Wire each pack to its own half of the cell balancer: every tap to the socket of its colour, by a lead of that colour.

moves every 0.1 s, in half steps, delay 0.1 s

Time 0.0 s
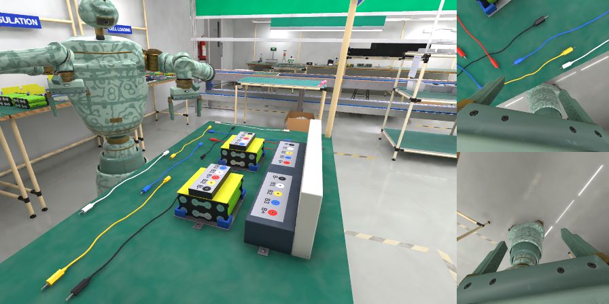C524 R341566487499600501412500452110e272518465 L450573505500600500412500452110e467533574

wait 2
B501500500
B503500500
R500500500 L500500500 B504499500
L500500500 B505499500
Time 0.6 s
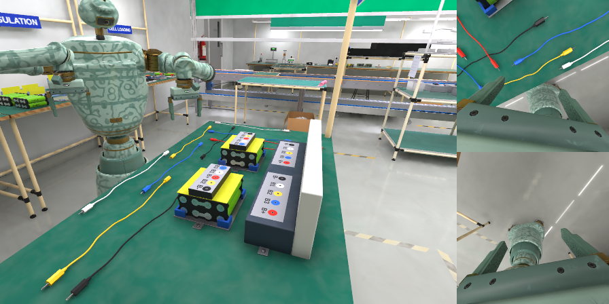C524 R341566487499600501412500452110e272518464 L451573504500600500412500452110e467533573

B507499500
B508499500
B509499500
B510499500
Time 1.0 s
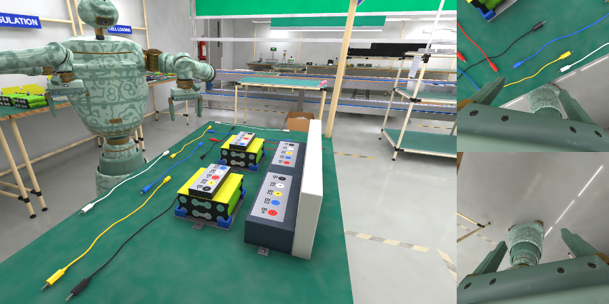C524 R342566484499600501412500452110e273518461 L452573501500600500412500452110e468533570

B511498500
B512498500
B514498500
B515498500
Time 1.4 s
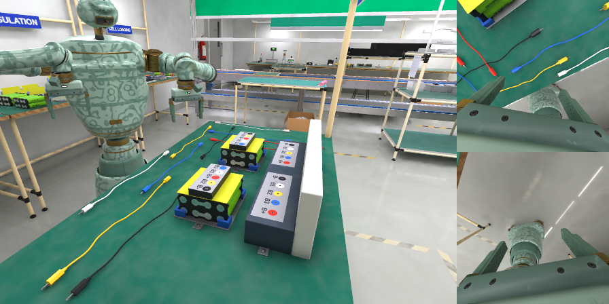C524 R344566479499600501412500452110e275518457 L453573496500600500412500452110e470533566

B516498500
B517498500
B518497501
B519497501
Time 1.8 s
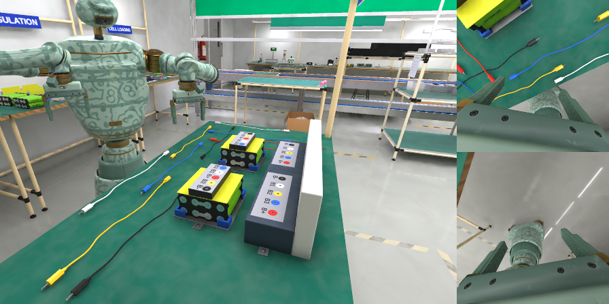C524 R347566472499600501412500452110e278518450 L456573490500600500412500452110e472533559

B520497500
B521497500
B522497500
B522497500
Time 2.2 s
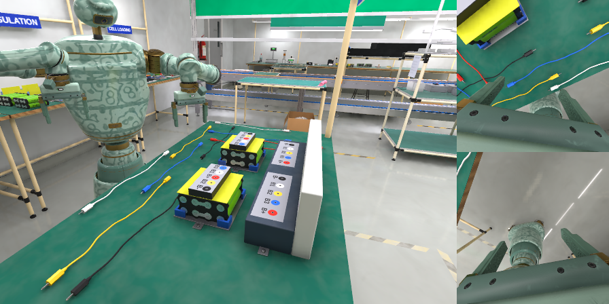C524 R350566464499600501412500452110e281518442 L459573481500600500412500452110e475533551

B522497500
B523497500
B524497500
B525497500
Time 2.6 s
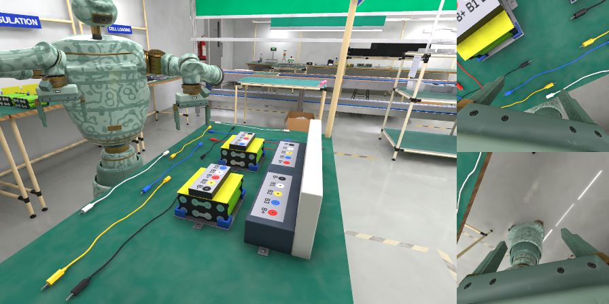C524 R353566454499600501412500452110e284518433 L463573472500600500412500452110e479533542

B525496500
B526496500
R498498501 B526496501
B526497501
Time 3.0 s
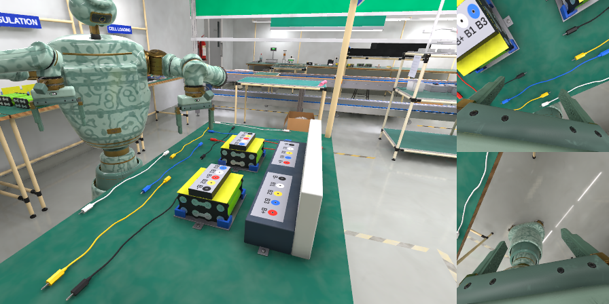C524 R357566443499600501412500452110e288518422 L467573461500600500412500452110e483533531

B527497500
B527496500
B526496500
B527496500
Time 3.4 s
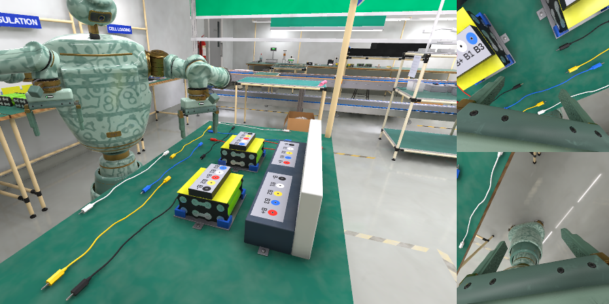C524 R362566432499600501413500452110e293518411 L471573450500600500412500452110e487533521

B526496500
B527496500
B526497500
B526497500
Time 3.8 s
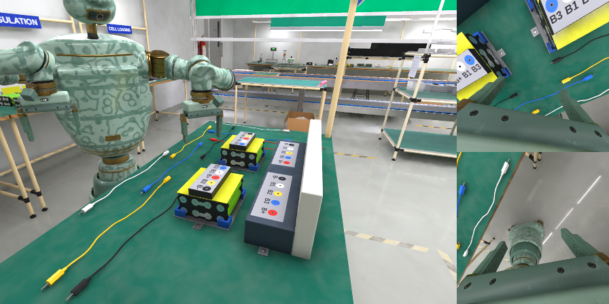C524 R366566421499600501412500452110e297518400 L475573439500600500412500452110e491533509

B526496501
B526496501
B525497500
B525497500
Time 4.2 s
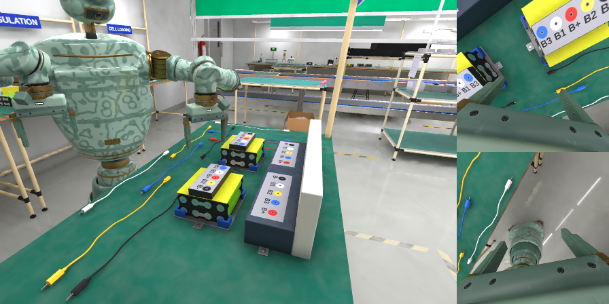C524 R370566411499600501413500451110e301518389 L479573429500600500412500452110e495533499

B524497500
B524496500
B522497500
B522497500
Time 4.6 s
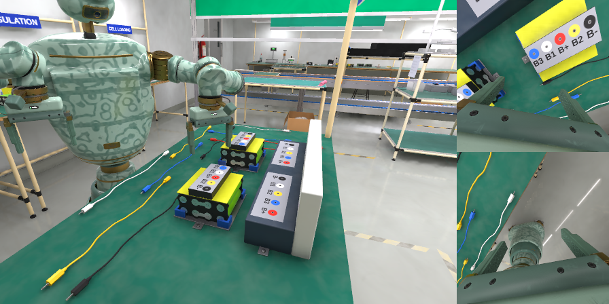C524 R374566400499600501413500451110e305518379 L483573419500600500412500452110e499533489

B521497500
B521497500
B520497500
B519497500
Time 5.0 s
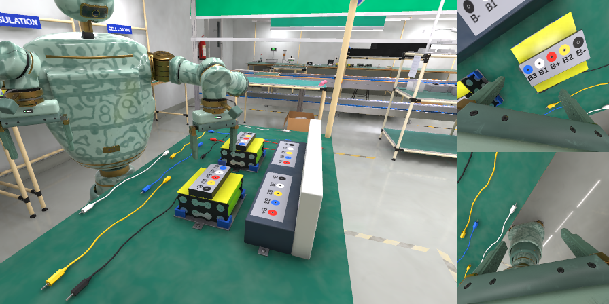C524 R377566392499600501413500451110e308518370 L486573410500600500412500452110e502533480

B518498501
B516498501
B516498500
B515498500
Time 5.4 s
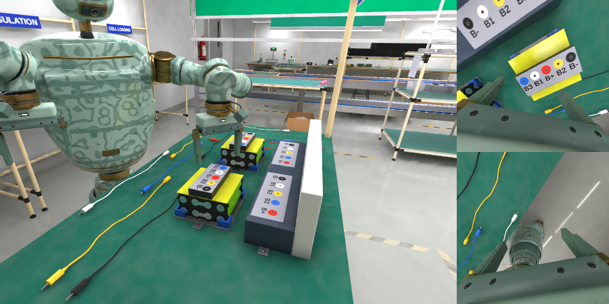C524 R380566385499600501413500451110e311518362 L489573403500600500412500452110e505533473

B514498500
B512498500
B511498500
B510498500
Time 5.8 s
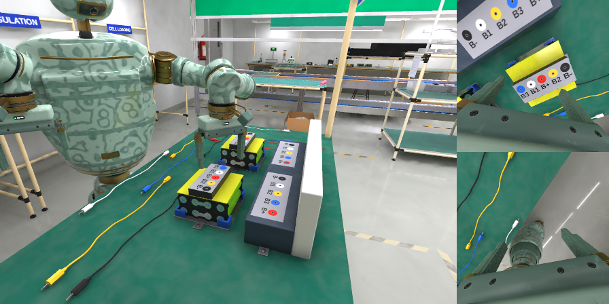C524 R382566379499600501413500451110e313518357 L491573397500600500412500452110e508533467

B509499500
B508499500
B507499500
B505499500
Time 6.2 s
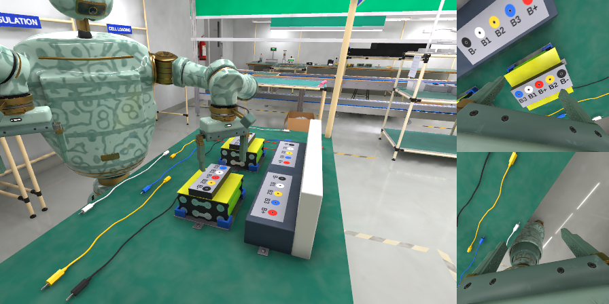C524 R384566375499600501413500451110e315518353 L493573394500600500412500452110e509533463

B504500500
hold
hold
hold
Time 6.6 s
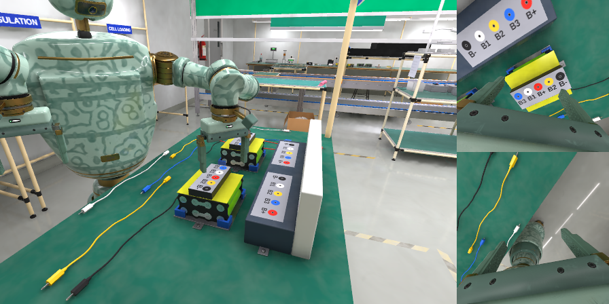C524 R384566374499600501413500451110e316518351 L493573392500600500412500452110e510533461

hold
hold
hold
L494498500500498500500
L479492494500490506500
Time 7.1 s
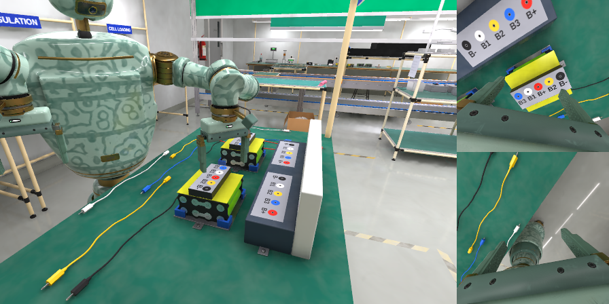C524 R384566374499600501413500451110e316518351 L493573392500600500413500451110e510533461

L451486486499478511500e498474486
L423478481500462518500e497454479
L405468478502448524500e495442473
L394462480508436528500e491428471
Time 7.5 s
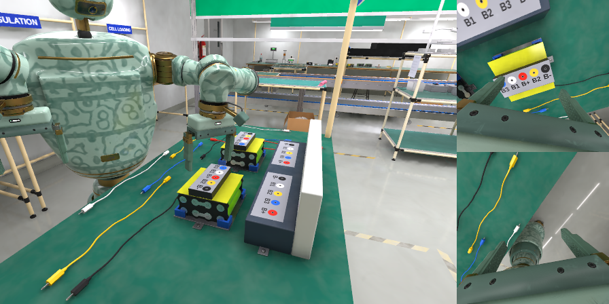C524 R384566374499600501413500451110e316518351 L481570389490599499426492434110e509528458

L398462485512426526500e488418476
L406462488516420525500e483412480
L423464493519420523500e482418489
L445468491518424518500e482428494
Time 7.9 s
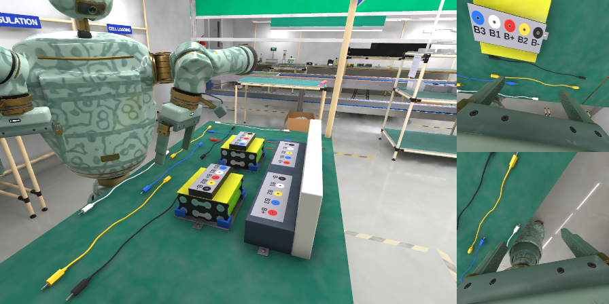C524 R384566374499600501413500451110e316518351 L460562386473596498475490404110e506511452

L462474490516436515500e486440499
L478482493509456511500e487460500
L489490496505476506500e493478501
Le498494501
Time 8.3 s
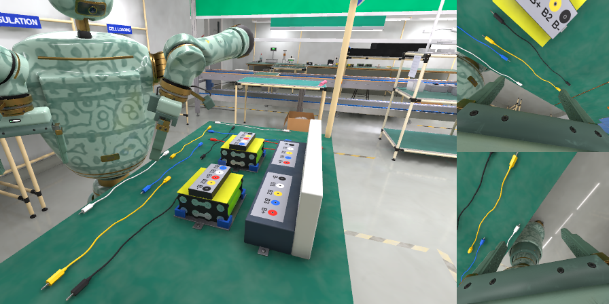C524 R384566374499600501413500451110e316518351 L452557384465593494517500401110e503498452

hold
hold
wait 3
L500498503
hold
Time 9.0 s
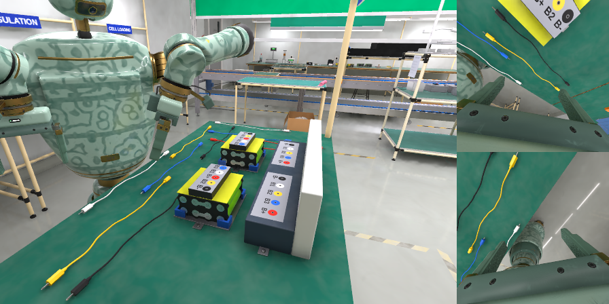C524 R384566374499600501413500451110e316518351 L452557384464593494518500402110e503497452

hold
hold
B500500505
B500500514
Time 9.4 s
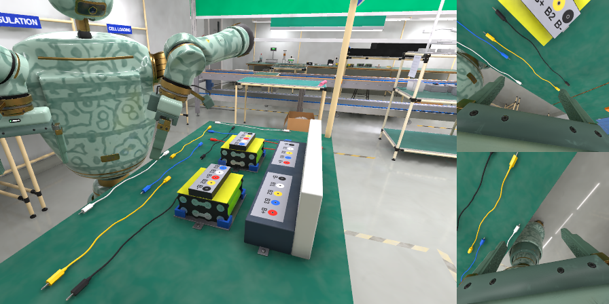C524 R384566374499600501413500451110e316518351 L452557384464593494518500402110e503497452

B500500526
B500500538
B500500548
B500500557
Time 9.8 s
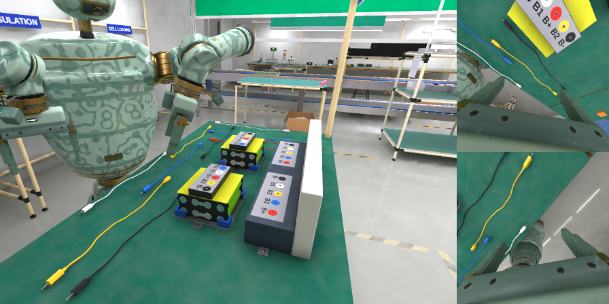C524 R393566376499600501417500443110e325518347 L460557391465593491527500404110e504497462

B500500564
B500500570
B500500573
B500500577
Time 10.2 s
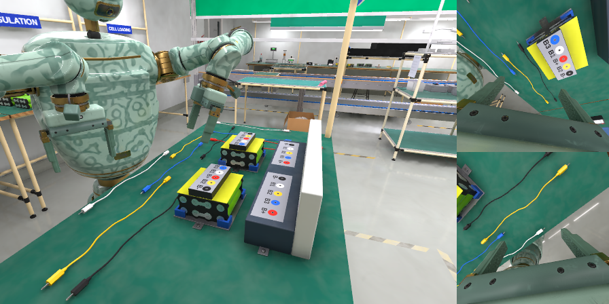C524 R413566382499600500431500428110e350518340 L476557411468593484546500411110e504497487

B500500575
B500500574
B500500570
B500500565
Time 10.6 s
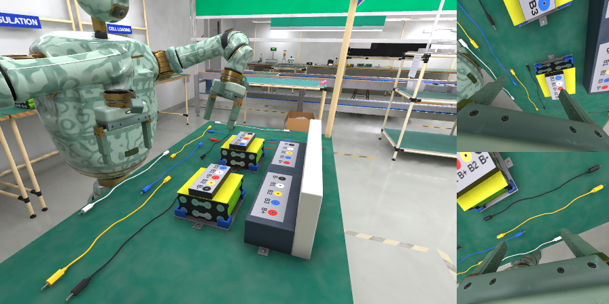C524 R434566393499600500449500414110e382518339 L488557436472593477565500424110e498497517

B500500559
B500500549
B500500540
L499498498 B500500529
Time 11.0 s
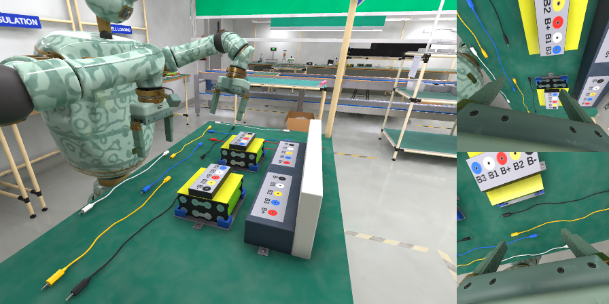C524 R447566405499600500464500407110e407518343 L493557456477593472577500436110e489497539

B500500517
hold
hold
B500500500
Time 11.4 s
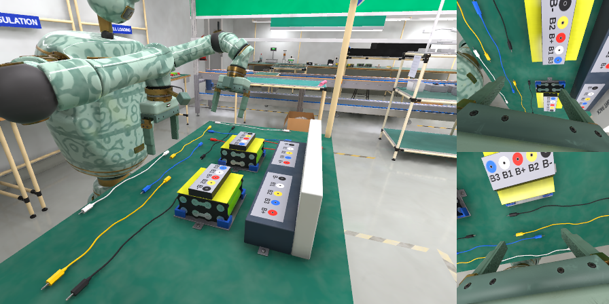C524 R450566408499600500468500405110e415518345 L494557461478593471579500439110e485497545

hold
R498500504503500500500
R497502508506502500500
R495502512508502501500e496498498
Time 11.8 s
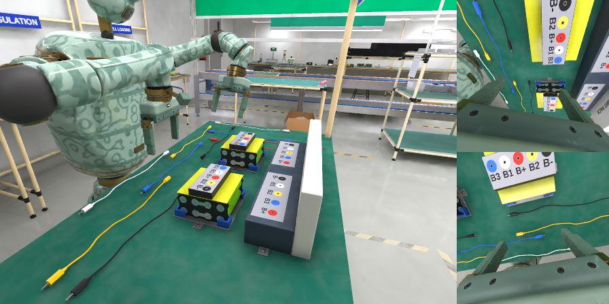C524 R450566409499600501468501405110e414519345 L494557461478593471580500439110e485497545

R494502518513502502500e495496497
R494502524515504503500e493500495
R492502528520506504500e490504495
R490500535524508506500e489504493
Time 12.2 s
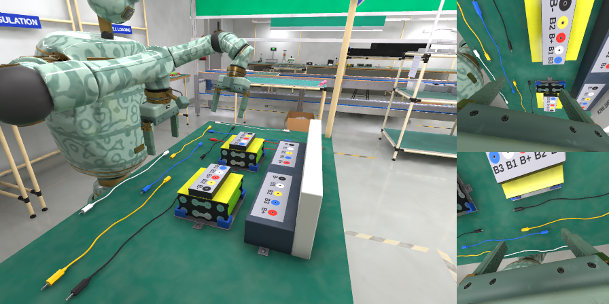C524 R448567413497599511465510407110e414519344 L494557461478593471580500439110e485497545

R488496542528510505500e488506492
R488492547532512507500e485504492
R489488552538516510500e482504492
R490482556542520512500e481506490
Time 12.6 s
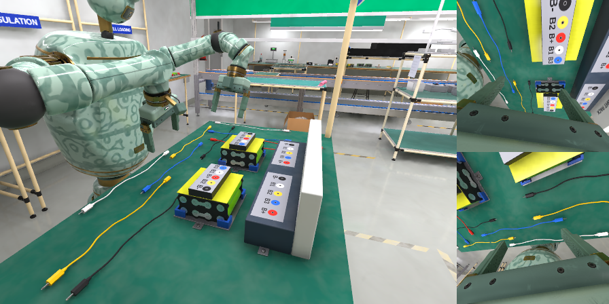C524 R446566422494594533457527414110e411520343 L494557461478593471580500439110e485497545

R491474560546526514500e481508490
R497462561548530517500e478506490
R504452560551534520500e478506490
R511442556555540524500e477506491
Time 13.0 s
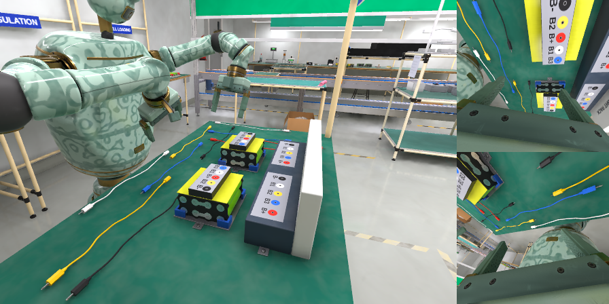C524 R445559435494577564437547438110e407521341 L494557461478593471580500439110e485497545

R523434549557544527500e474508488
R537426537560550530500e472508489
R549424521561554535500e472510489
R562424502561558537500e470508489
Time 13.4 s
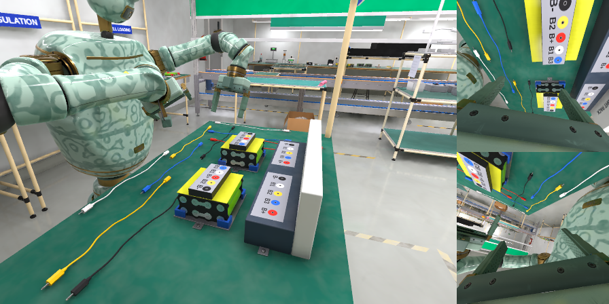C524 R451545445509544590413546486110e402522339 L494557461478593471580500439110e485497545

R575428483562562542500e470508489
R585438461562566545500e471508491
R594454435562570547500e471510491
R593474412560572549500
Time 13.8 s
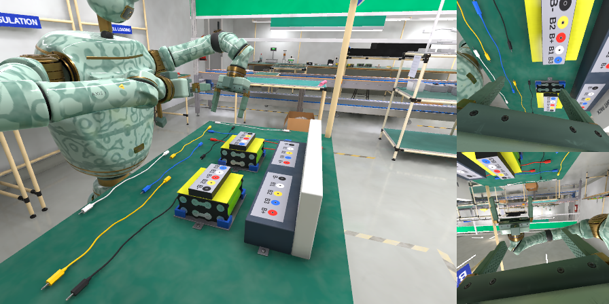C524 R469530439544510589410509544110e396523337 L494557461478593471580500439110e485497545

R588496391558576550500
R578518373556578550500
R562542360552578548500
R542564349549580551500
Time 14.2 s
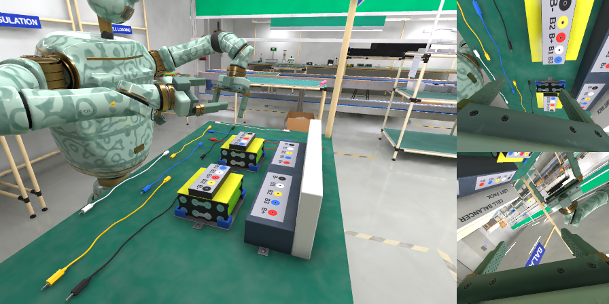C524 R488532415584504554454454576110e390524335 L494557461478593471580500439110e485497545

R516582347543580550500
R490594350537580550500
R464600357532580549500
R440602365525578547500
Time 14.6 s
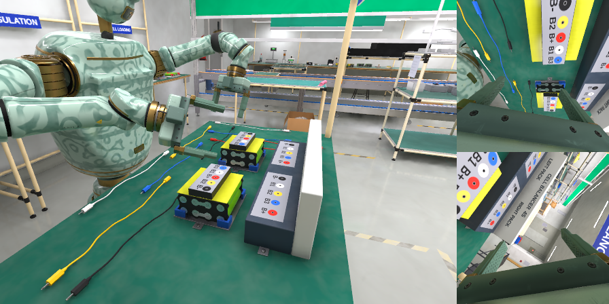C524 R490550382595530503521426564110e383525334 L494557461478593471580500439110e485497545

R417598379518574545500
R401590393514570544500
R391578409508564543500
R384566423504558544500
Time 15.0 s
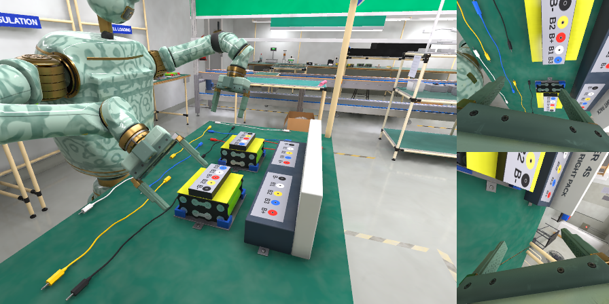C524 R471571357570561463571436529110e376526334 L494557461478593471580500439110e485497545

R383554434500552543500
R383542443497546539500
R387530454494540536500
R398518464493534535500
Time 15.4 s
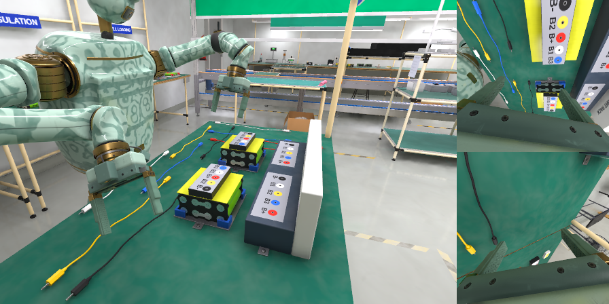C524 R446582343532576444592461498110e370526334 L494557461478593471580500439110e485497545

R407510471492530533500
R417504476492524531500
R428500480492518528500
R438496482492514525500
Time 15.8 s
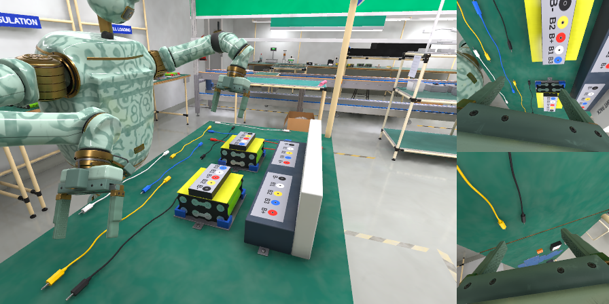C524 R427584337502577436597482481110e366526334 L494557461478593471580500439110e485497545

R449496486493512519500
R460496490495508515500
R467494492496506514500
R474494494496504511500
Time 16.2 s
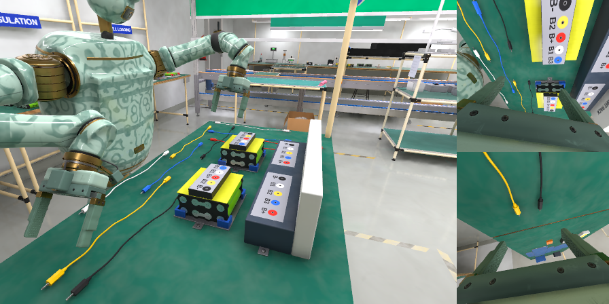C524 R416583334487573433597495475110e364525334 L494557461478593471580500439110e485497545

R480496496497502508500
R487498498498502507500
hold
R499500498
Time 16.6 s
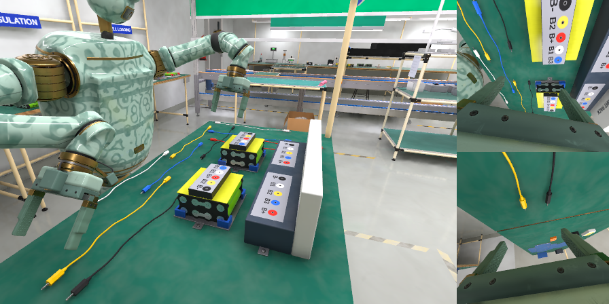C524 R413582333481571432596500473110e363525334 L494557461478593471580500439110e485497545

hold
hold
R498498501
R498508501500500500460
R497528503500502500460
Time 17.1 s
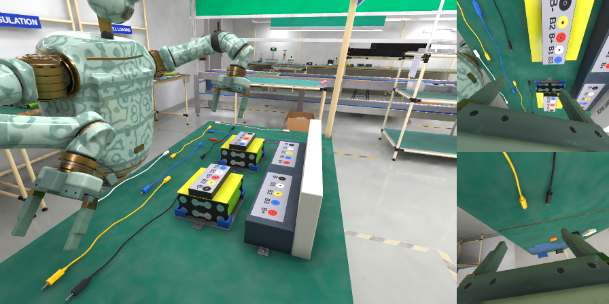C524 R413583333481571432596500473110e363525334 L494557461478593471580500439110e485497545

R494546502500504500460
R494556502500506500460
R494558502500506500464
R494558502499506498500
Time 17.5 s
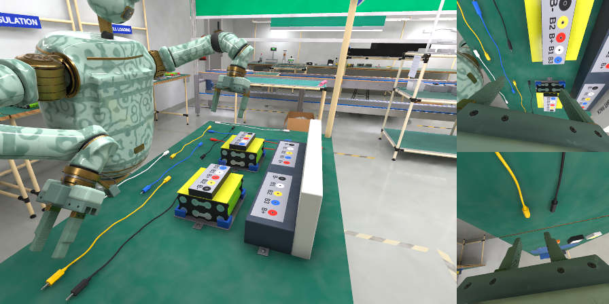C524 R412592333479571432595500470031e366528334 L494557461478593471580500439110e485497545

R496554501
R498546501
R498534501
R498522501
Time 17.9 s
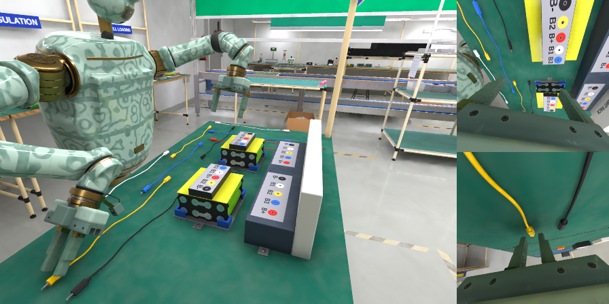C524 R411604333477570433595500467023e370532334 L494557461478593471580500439110e485497545

R498512501
R498508501
R498508501503500500477
hold
